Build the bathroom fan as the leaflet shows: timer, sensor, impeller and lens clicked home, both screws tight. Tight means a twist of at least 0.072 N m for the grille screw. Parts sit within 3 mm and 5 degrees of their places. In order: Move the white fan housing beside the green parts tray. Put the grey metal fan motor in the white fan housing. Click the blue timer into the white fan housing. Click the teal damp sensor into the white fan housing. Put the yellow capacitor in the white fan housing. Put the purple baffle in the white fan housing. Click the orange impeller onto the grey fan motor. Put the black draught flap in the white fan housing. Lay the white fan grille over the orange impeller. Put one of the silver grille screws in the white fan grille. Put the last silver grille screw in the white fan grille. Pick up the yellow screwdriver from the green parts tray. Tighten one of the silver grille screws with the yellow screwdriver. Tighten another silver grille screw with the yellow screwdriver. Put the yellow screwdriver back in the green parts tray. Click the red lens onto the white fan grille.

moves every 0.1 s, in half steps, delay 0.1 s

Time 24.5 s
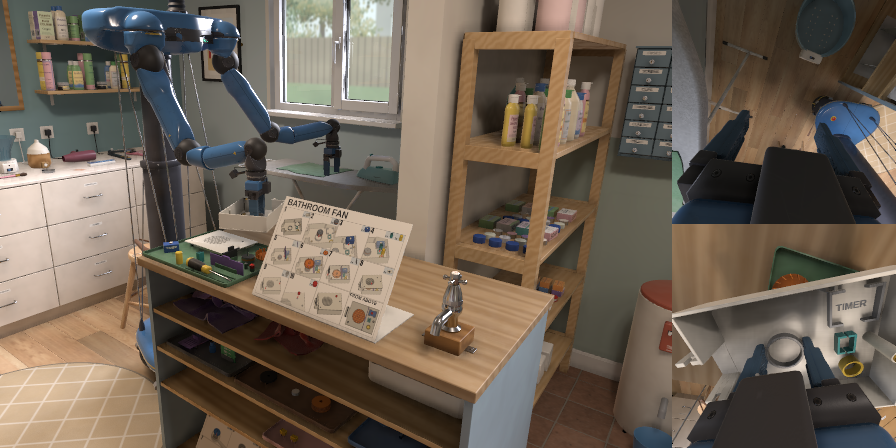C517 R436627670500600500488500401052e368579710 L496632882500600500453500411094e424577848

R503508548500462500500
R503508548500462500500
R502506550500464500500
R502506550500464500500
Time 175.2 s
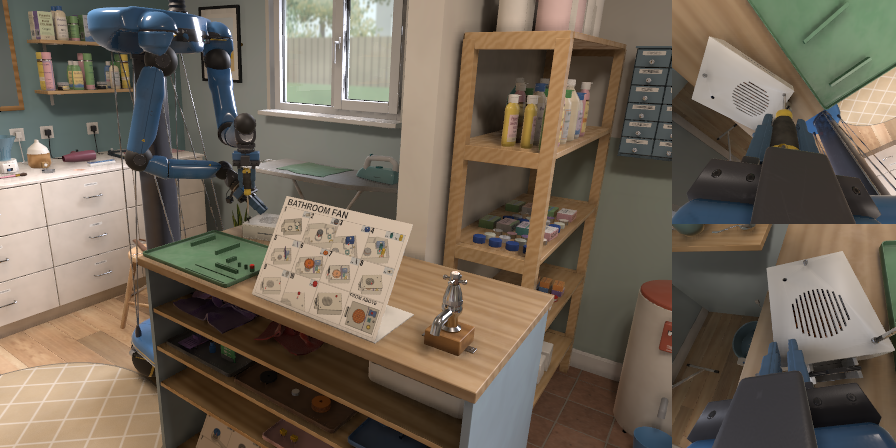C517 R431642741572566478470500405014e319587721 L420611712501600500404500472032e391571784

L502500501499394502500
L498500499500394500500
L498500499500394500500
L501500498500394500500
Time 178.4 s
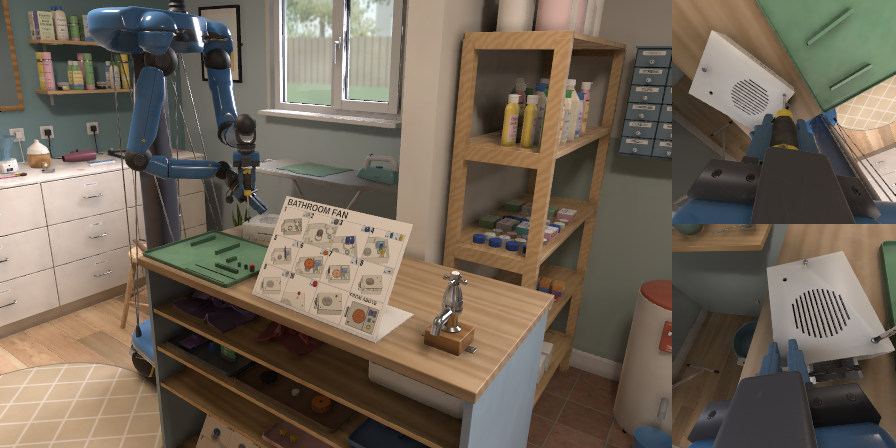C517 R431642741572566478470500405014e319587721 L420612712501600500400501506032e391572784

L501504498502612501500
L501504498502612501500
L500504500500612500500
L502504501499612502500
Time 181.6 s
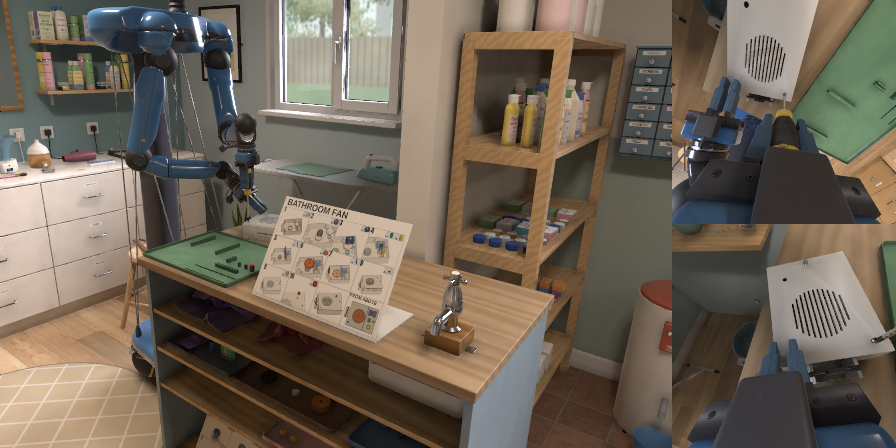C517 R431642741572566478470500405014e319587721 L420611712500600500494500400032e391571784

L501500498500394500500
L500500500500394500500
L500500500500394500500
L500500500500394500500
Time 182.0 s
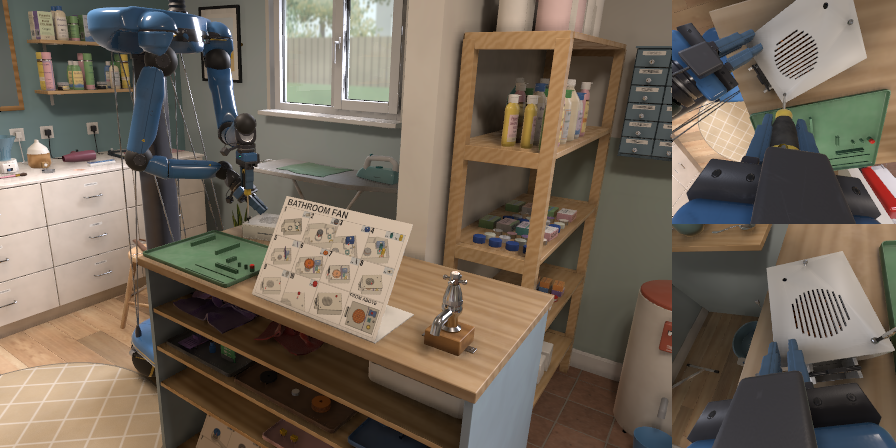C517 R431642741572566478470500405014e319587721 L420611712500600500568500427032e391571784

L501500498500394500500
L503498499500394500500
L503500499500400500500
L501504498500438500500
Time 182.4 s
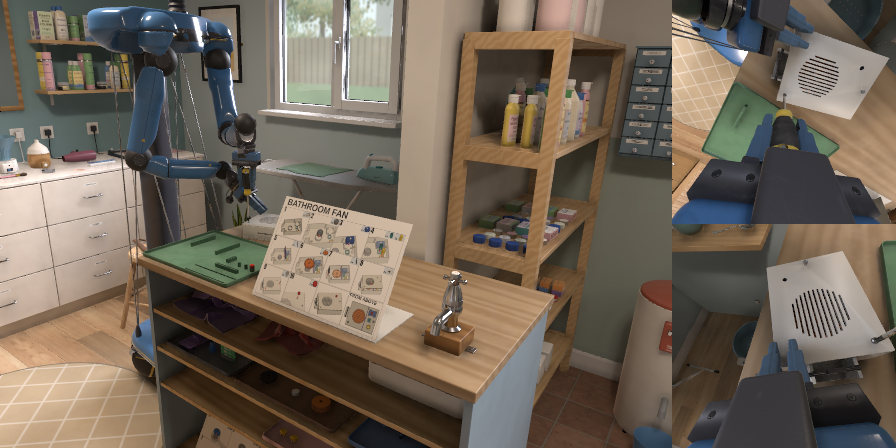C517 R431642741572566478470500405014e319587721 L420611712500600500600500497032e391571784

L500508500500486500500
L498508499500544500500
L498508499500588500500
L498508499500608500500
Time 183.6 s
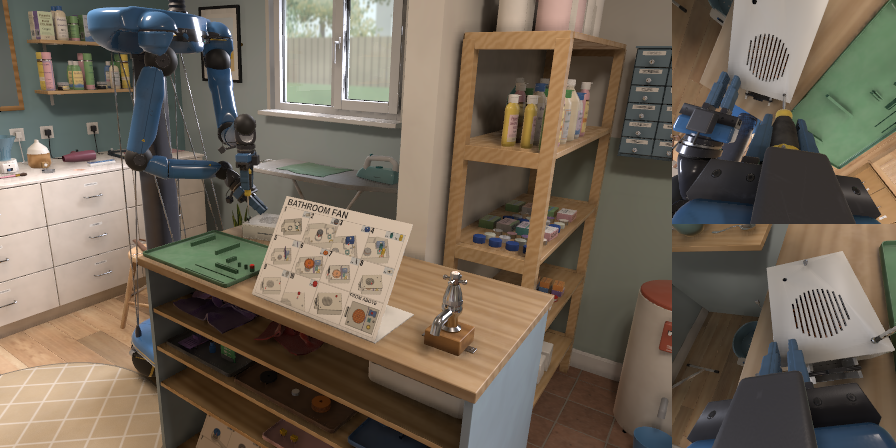C517 R431642741572566478470500405014e319587721 L420612712500600499463500407032e391572784

L501504498502612501500
L501504498502612501500
L500504500500610500500
L500504500500610500500
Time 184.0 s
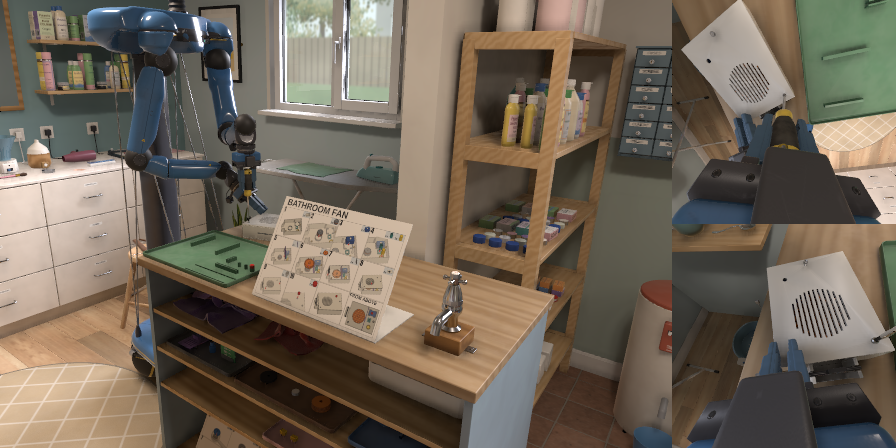C517 R431642741572566478470500405014e319587721 L420612712501600500406501465032e391572784

L501504498502610501500
L501504498502610501500
L502504501499612502500
L502504501499612502500
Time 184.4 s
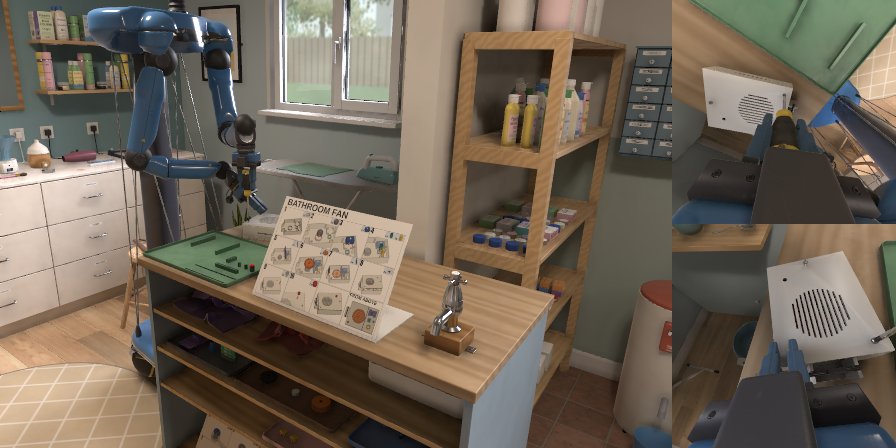C517 R431642741572566478470500405014e319587721 L421612712500600500412500547032e391571784

L500504500500610500500
L500504500500610500500
L500504500500612500500
L500504500500610500500
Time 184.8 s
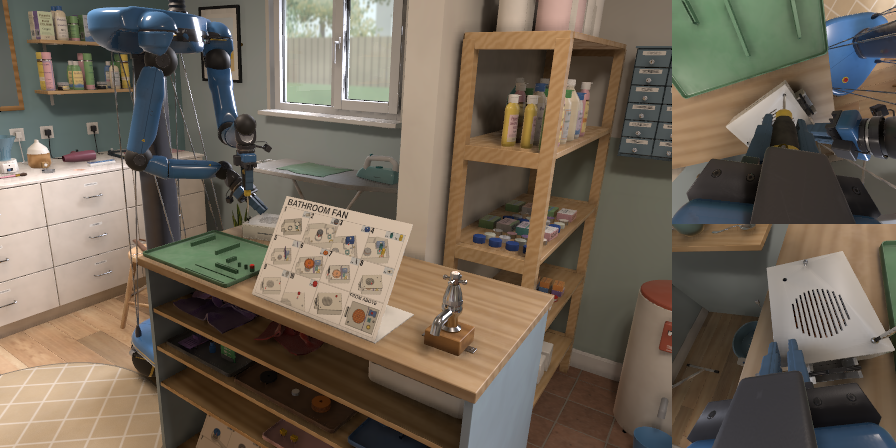C517 R431642741572566478470500405014e319587721 L421612712500600500476500597032e391571784

L500504500500602500500
L500504500500564500500
L500504500500524500500
hold
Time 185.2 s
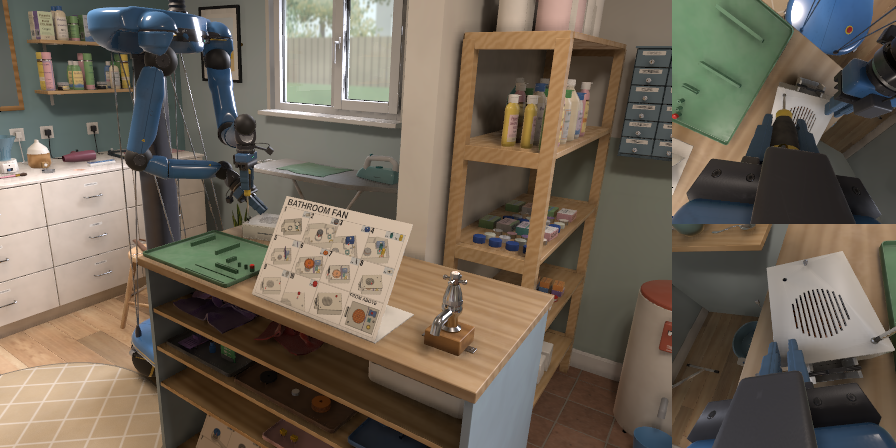C517 R431642741572566478470500405014e319587721 L420612712501600500524500597032e391572784

hold
L503500497501496503500
L503496497501490503500
L500494500500482500500
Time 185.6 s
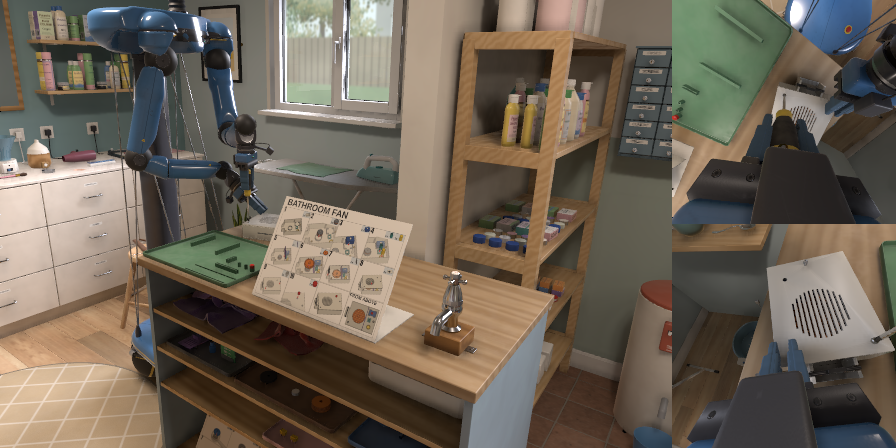C517 R431642741572566478470500405014e319587721 L421612712500600500521500598032e391571784

L500496500500470500500
L500498500500440500500
L500498500500410500500
L500500500500396500500
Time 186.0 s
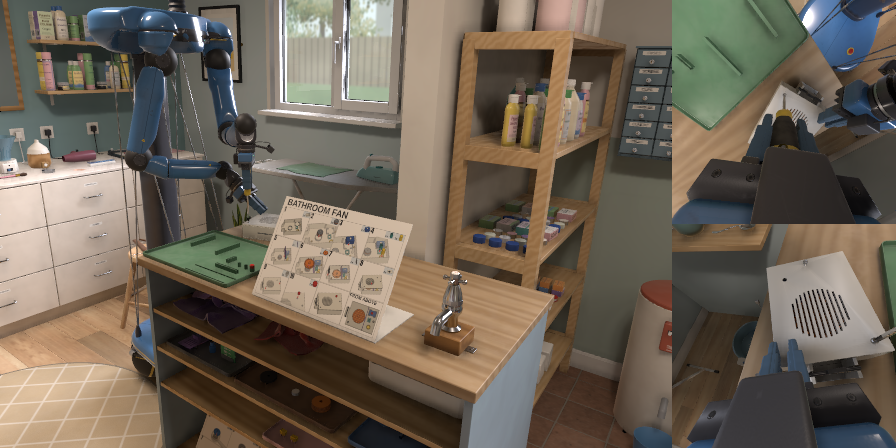C517 R431642741572566478470500405014e319587721 L420611712500600500477500597032e391571784

L502500501500394500500
L502500501500394500500
L500500500500394500500
L500500500500394500500
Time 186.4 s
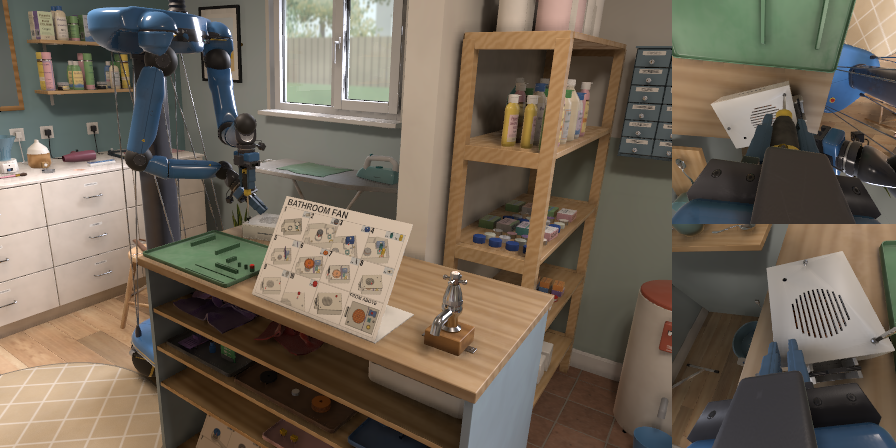C517 R431642741572566478470500405014e319587721 L420611712500600500414500550032e391571784

L500500500500394500500
L500500500500394500500
L502500501499394502500
L502500501499394502500
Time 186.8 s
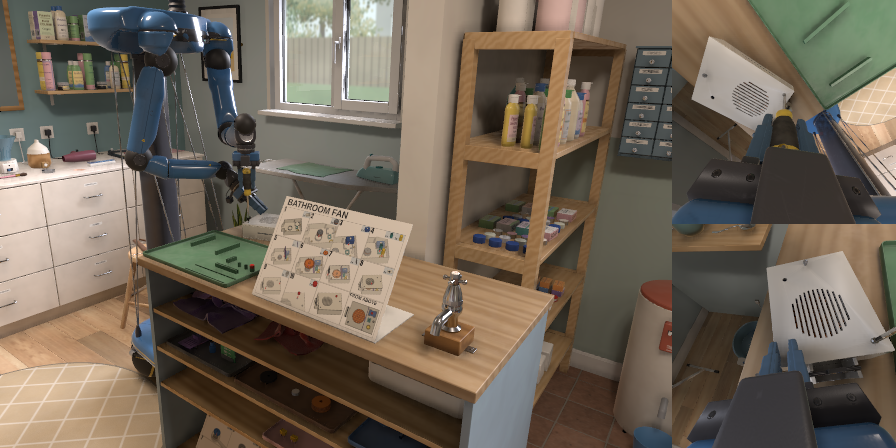C517 R431642741572566478470500405014e319587721 L420611712500600500404500472032e391571784

L500500500500394500500
L500500500500394500500
L498498499500394500500
L498498499500392500500
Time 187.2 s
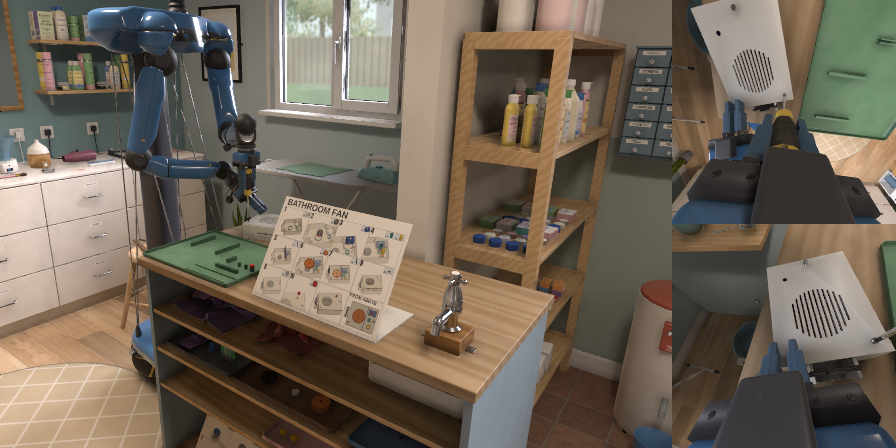C517 R431642741572566478470500405014e319587721 L420611712500600500454500411032e391571784

L501500498500392500500
L501500498500394500500
L501500498500394500500
L501500498500394500500
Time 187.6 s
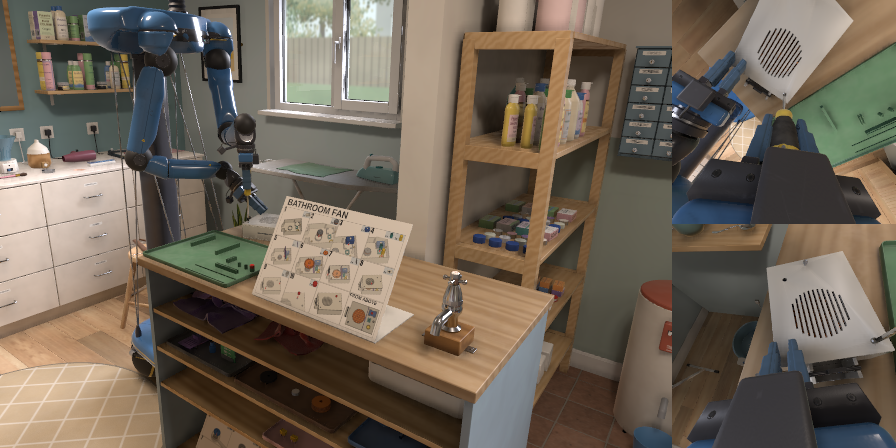C517 R431642741572566478470500405014e319587721 L420611712500600500534500406032e391571784

L500500500498394499500
L499498502498394499500
L500500500500394500500
L504500500499394502500
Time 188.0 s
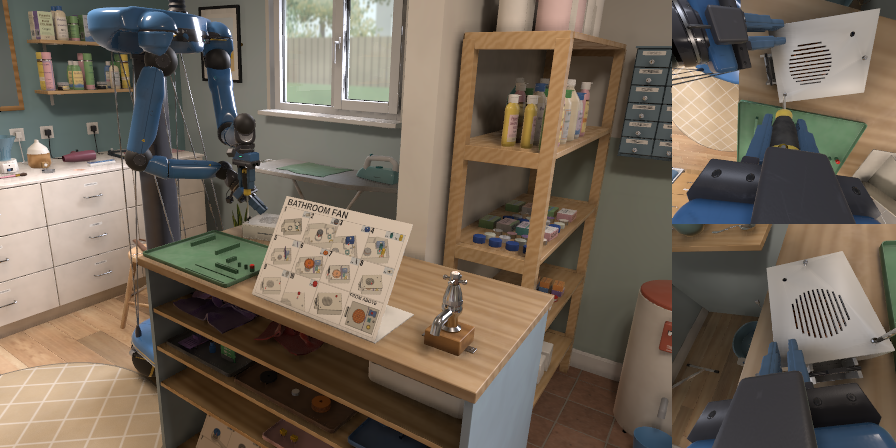C517 R431642741572566478470500405014e319587721 L420611712500600500591500460032e391571784

L503500497500400500500
L501504498500438500500
L500508500500488500500
L500508500500544500500
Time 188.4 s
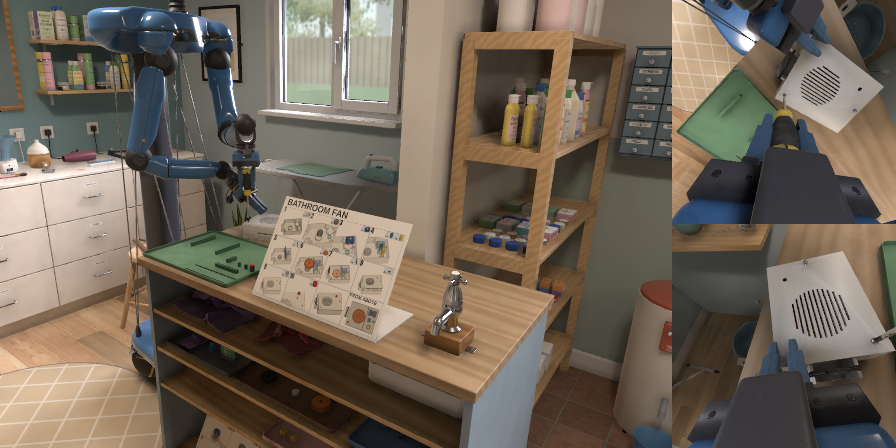C517 R431642741572566478470500405014e319587721 L420611712501600500600499504032e391571784

L502508501499588502500
L502506501499606502500
L499506502500610500500
L500506500500612500500
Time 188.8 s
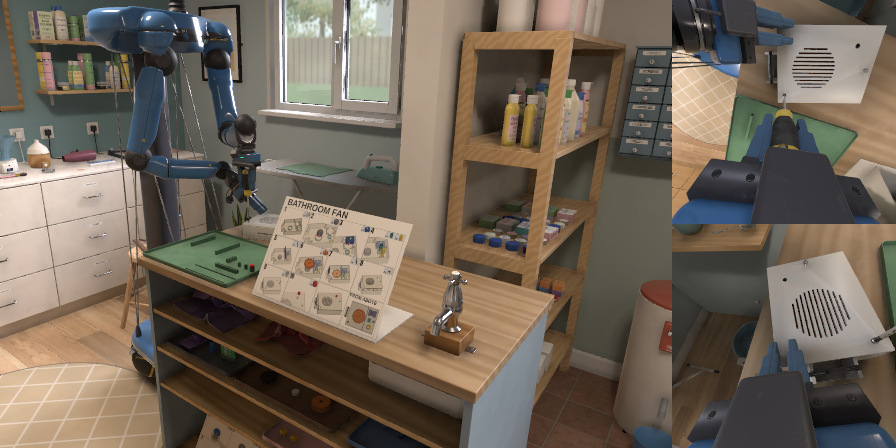C517 R431642741572566478470500405014e319587721 L420612712501600500577499436032e391571784

L499504502500612500500
L499504502500612500500
L501504498502612501500
L500504500502610501500
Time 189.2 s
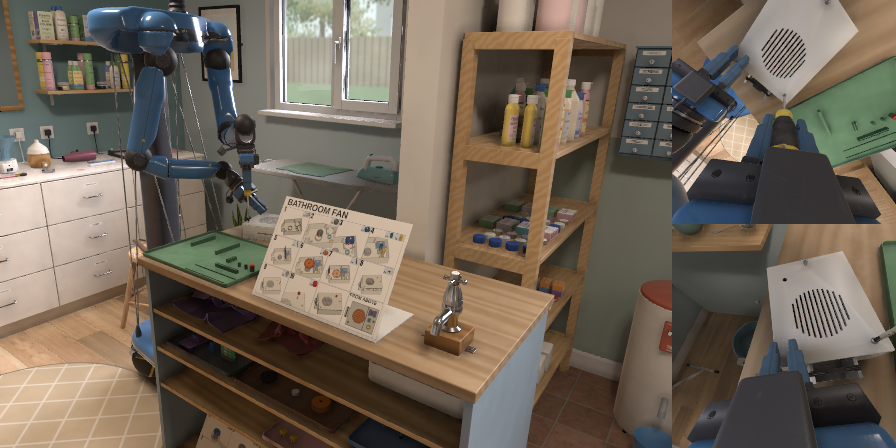C517 R431642741572566478470500405014e319587721 L420612712501600500504500400032e391572784

L500504500502610501500
L501504498502612501500
L503504499501612503500
L501504503499612502500
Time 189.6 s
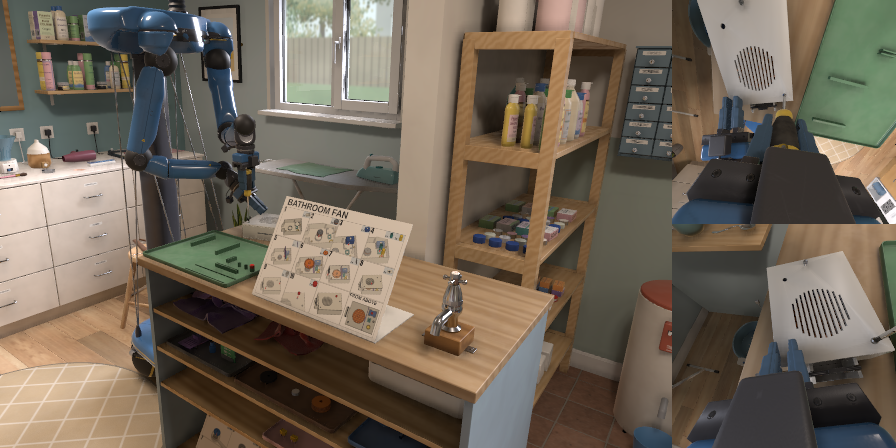C517 R431642741572566478470500405014e319587721 L420612712501600500428500430032e391571784

L500504500500612500500
L500504500500610500500
L501504498502610501500
L501504498502612501500
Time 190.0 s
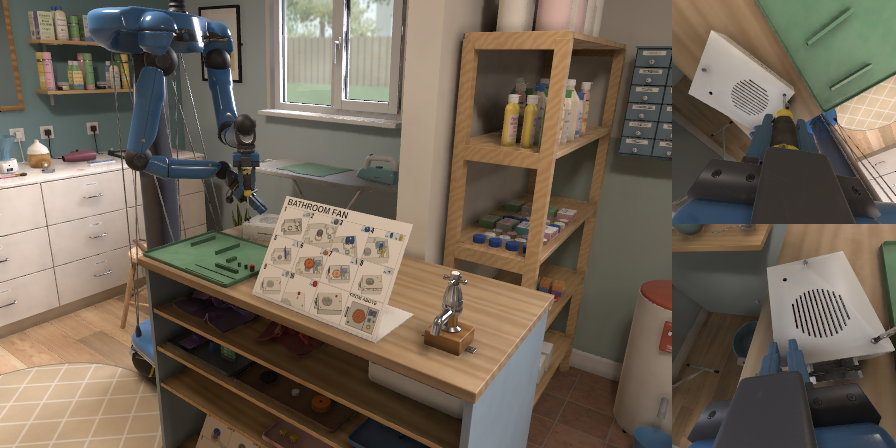C517 R431642741572566478470500405014e319587721 L420612712501600500400501506032e391571784

L500504500500612500500
L502504501499612502500
L502504501499612502500
L500504500500610500500
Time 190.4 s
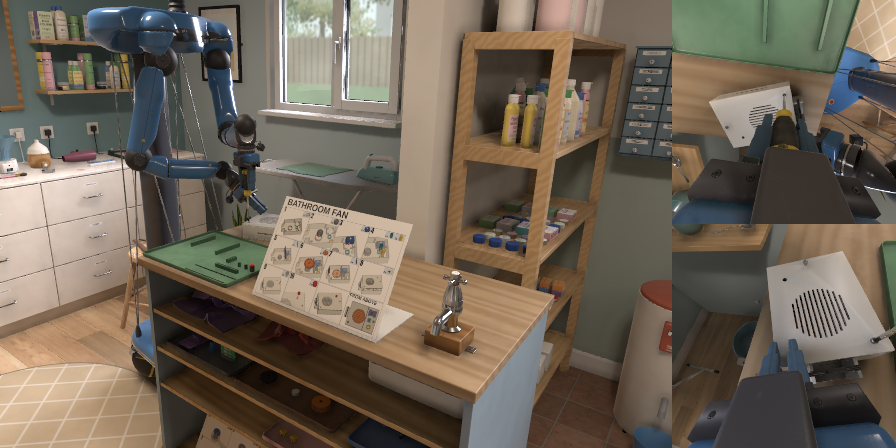C517 R431642741572566478470500405014e319587721 L421612712500600500438500579032e391571784

L500504500500610500500
L501504496502612501500
L501504496502604501500
L498504499500566500500
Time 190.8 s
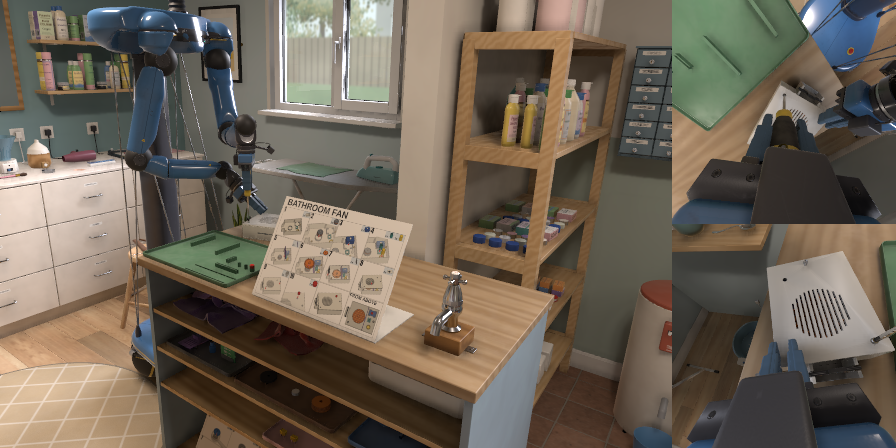C517 R431642741572566478470500405014e319587721 L421612712500600501514499599032e391571783

hold
L500504500
hold
hold
L502500501499496502500
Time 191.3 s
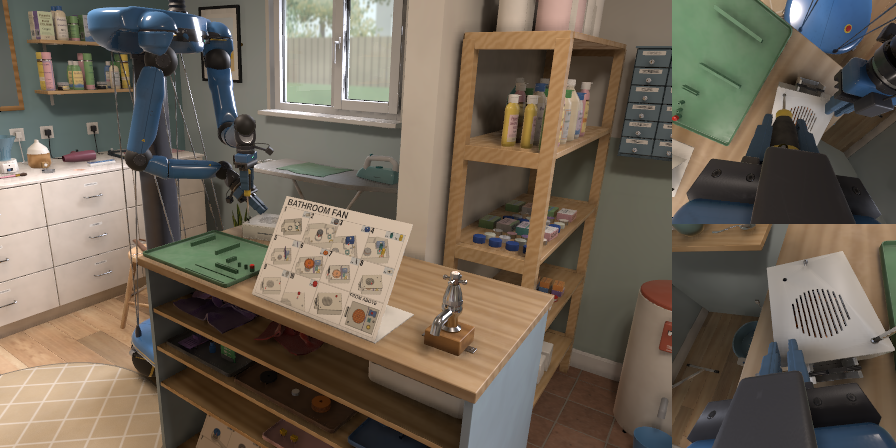C517 R431642741572566478470500405014e319587721 L420612712501600500524500597032e391571784

L502496501499492502500
L500494500500484500500
L500496500500472500500
L500498500500440500500
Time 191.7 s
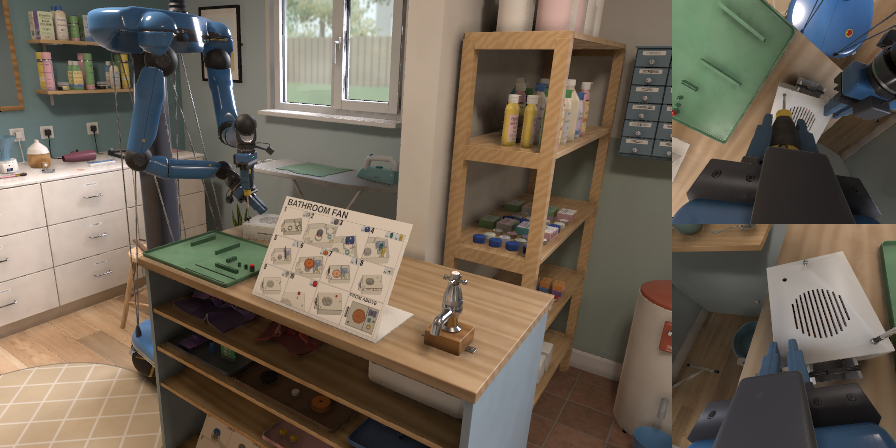C517 R432642741572566478470500405014e319587721 L420611712500600500514500599032e391571784

L500500500500410500500
L500500500500396500500
L500500500500394500500
L504500501499394502500
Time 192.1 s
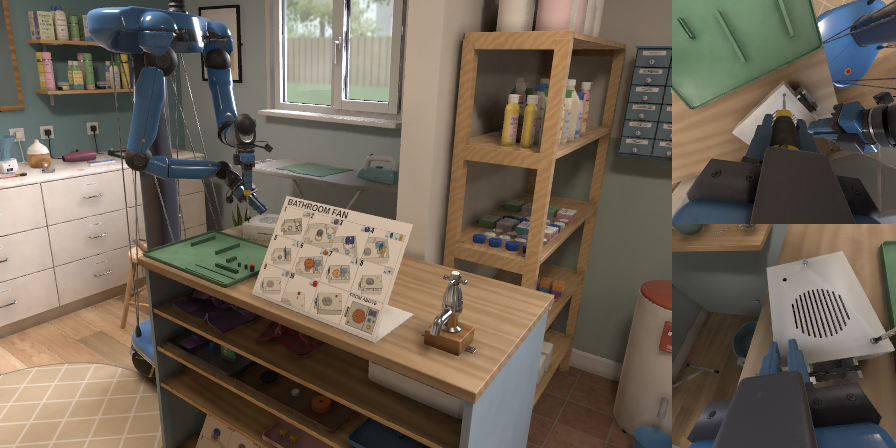C517 R431642741572566478470500405014e319587721 L420611712500600500449500586032e391571784

L504500501499394502500
L500498500500394500500
L498498499500394500500
L498500499500392500500
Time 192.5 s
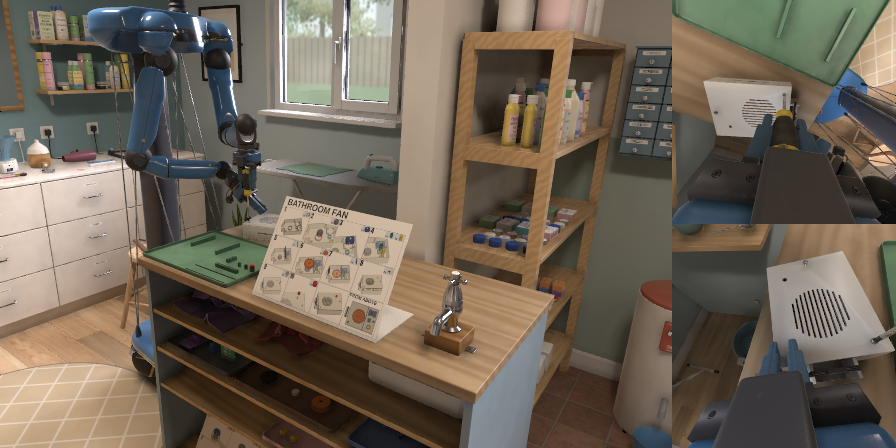C517 R431642741572566478470500405014e319587721 L420611712500600500403500523032e391572784

L498500499500394500500
L502500501499394502500
L502500501499394502500
R499506497 L500500500500394500500
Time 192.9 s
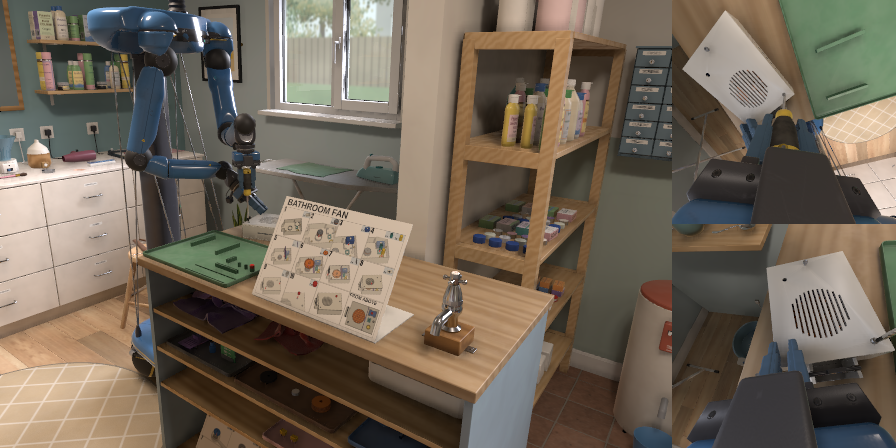C517 R431642741572566478470500405014e319587721 L420611712500600500417500444032e391572784

L500500500500394500500
L499500497500394500500
L499500497500392500500
L501498498500392500500
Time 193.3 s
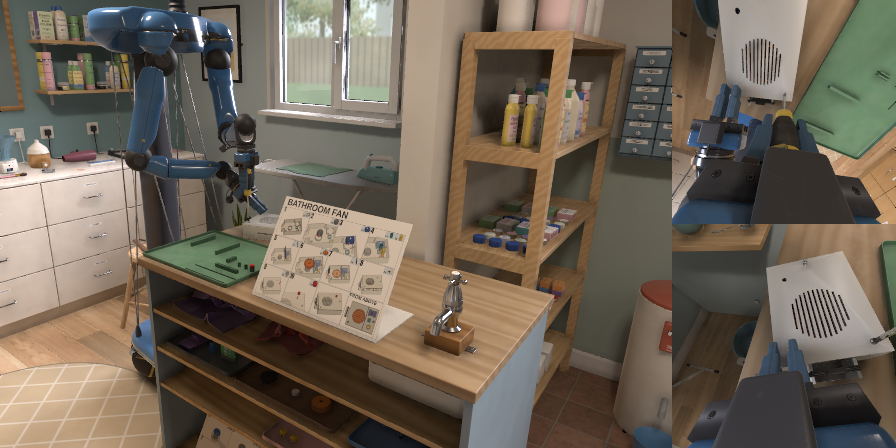C517 R431642741572566478470500405014e319587721 L420611712500600500483500401032e391571784

L504498500499394502500
L504500500499394502500
L500500500500394500500
L500500500500394500500
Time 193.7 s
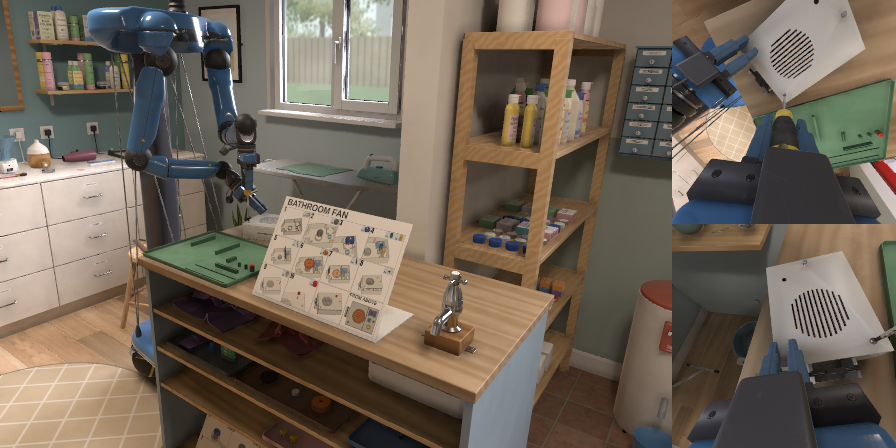C517 R431642741572566478470500405014e319587721 L420611712500600500560500420032e391571784

L500500500500394500500
L500500500500394500500
L500500500500400500500
L501504498500438500500
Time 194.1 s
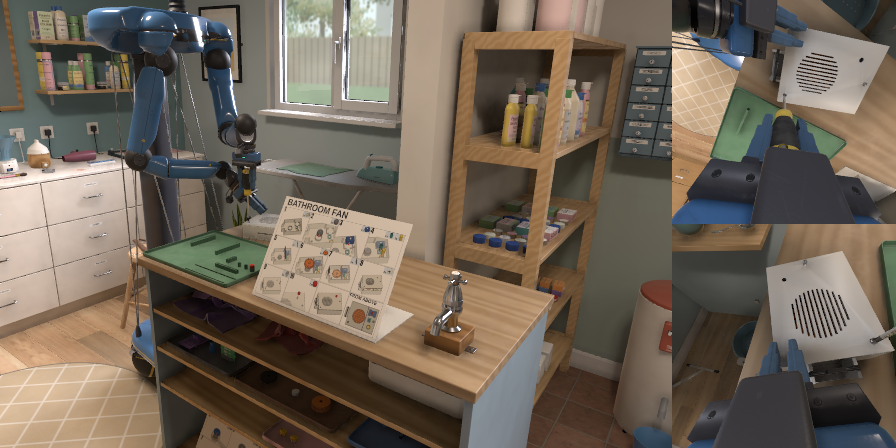C517 R431642741572566478470500405014e319587721 L420611712500600500599500488032e391571784

L503508499500486500500
L500508500500544500500
L498508499500588500500
L498506499500606500500
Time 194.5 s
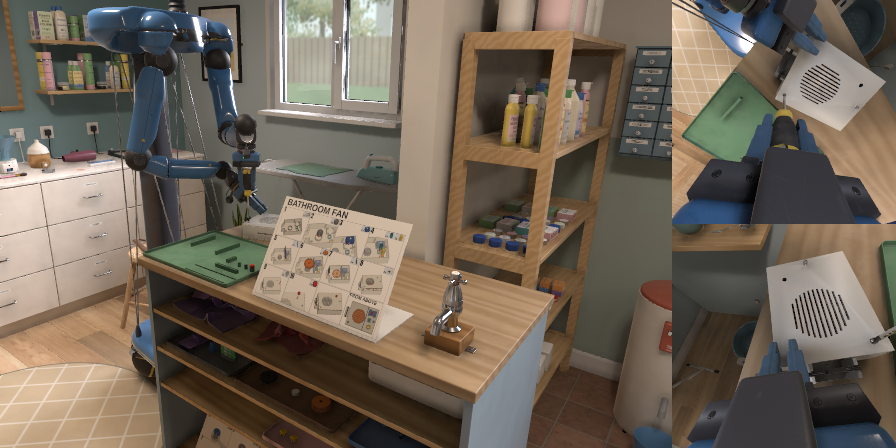C517 R431642741572566477470500405014e319587721 L420612712500600500598500483032e391571784

L499506502500608500500
L501504503499608502500
L501504503499610502500
L501504498502610501500
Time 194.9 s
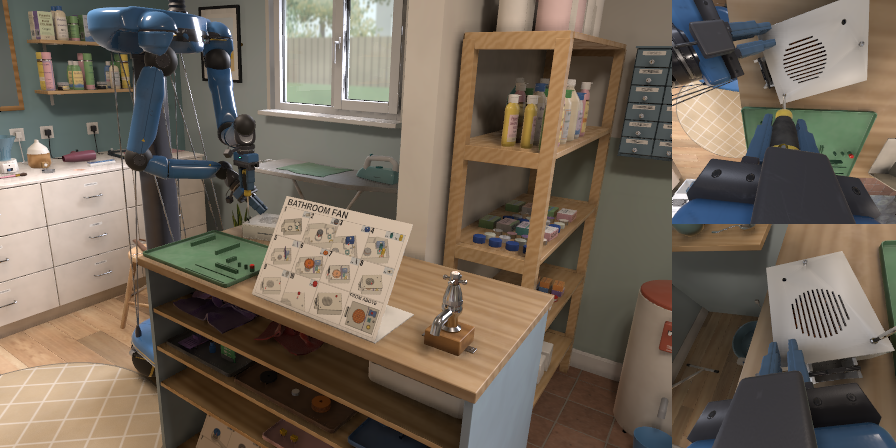C517 R431642741572566478470500405014e319587721 L420612712500600499555499417032e391572784

L501504498502610501500
L499504502500610500500
L499504502500610500500
L499504502500610500500
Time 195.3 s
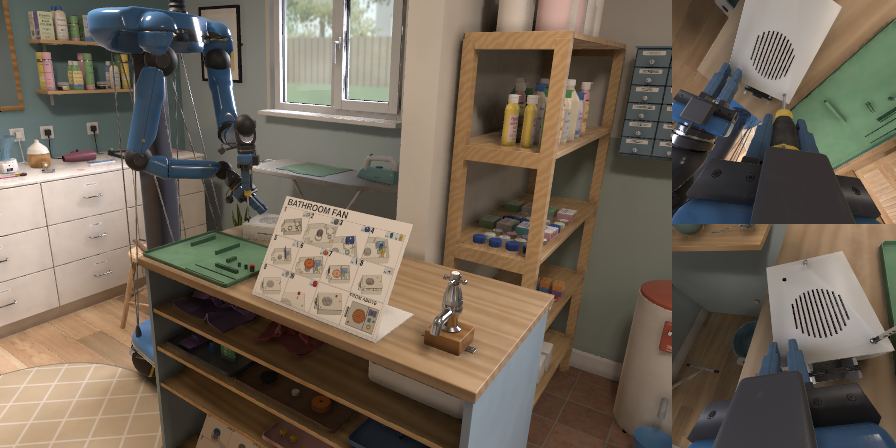C517 R431642741572566478470500405014e319587721 L420612712501600500476500403032e391572784

L501504498502610501500
L501504498502610501500
L501504498502610501500
L504504501499608502500
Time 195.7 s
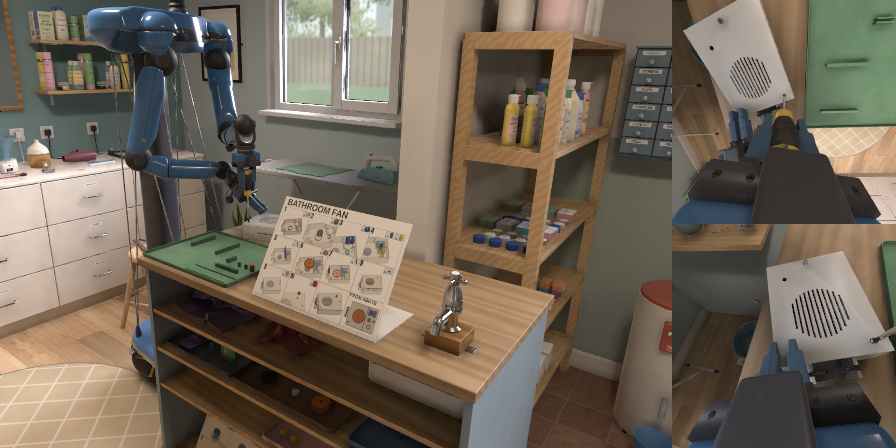C517 R431642741572566477470500405014e319587721 L420612712501600500413501452032e391571784

L502504501499610502500
L500504500500610500500
L500504500500602500500
L500504500500566500500
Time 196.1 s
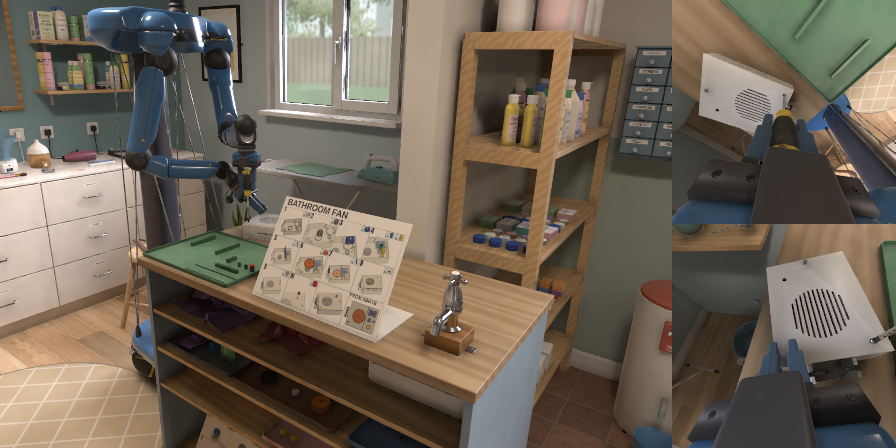C517 R431642741572566478470500405014e319587721 L421612712500600500404500529032e391572784

hold
hold
hold
hold
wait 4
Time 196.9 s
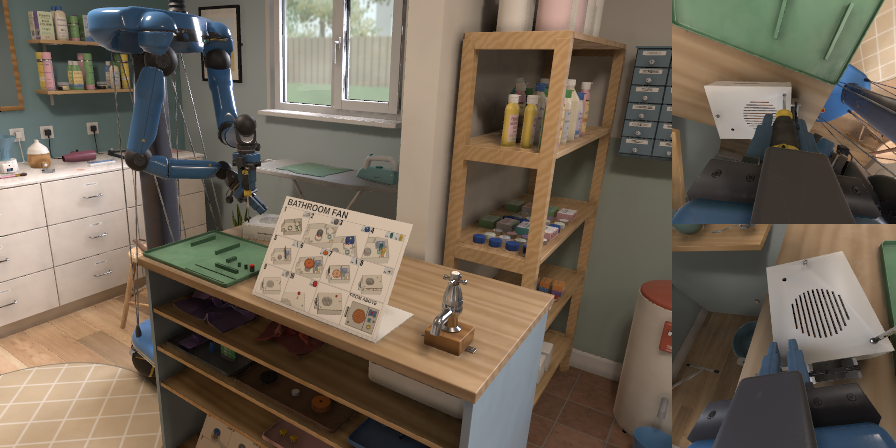C517 R431642741572566478470500405014e319587721 L420612712501600500411501546032e391572784

L500488500500498500500
L500470500500492500500
L505458498502488501500
L513464499502484501500
L545478500500478500500
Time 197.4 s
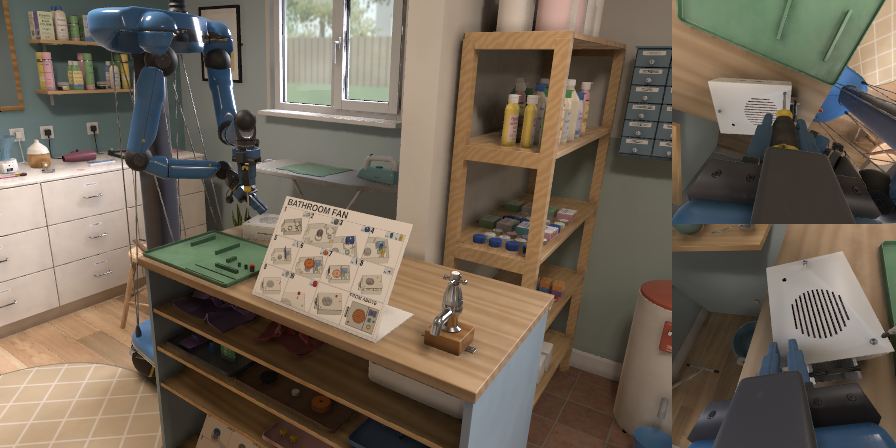C517 R431642741572566478470500405014e319587721 L421606712500600500408500540032e392570782

L577492500500474500500
L603500502499470502500
L610500500500468500500
L609500502498466499500
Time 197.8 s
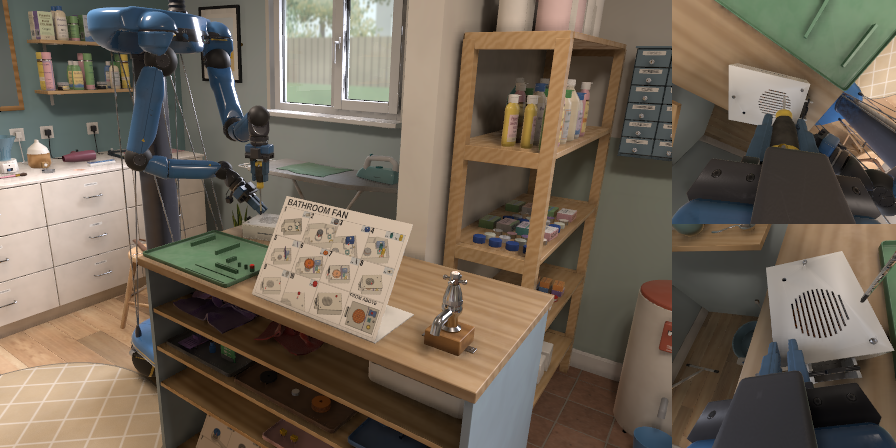C517 R431642741572566477470500405014e318587720 L439604712500600500402500520032e403563779

R499506497500500500500 L607500501498466499500
L599500500500470500500
L580498499501476498500
L556502500499484497500
